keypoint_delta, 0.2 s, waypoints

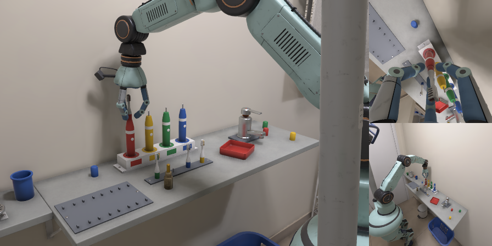R -165 287 950, -8 100 4, 37 -1 93, 27, tips 0 -22 147, 19 11 146, -18 11 146. Base. Camera 466, 0 31 95, 100 -1 0

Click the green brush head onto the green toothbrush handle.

R500478500497500495502499506t500497500i503502500m497502500 B500500500
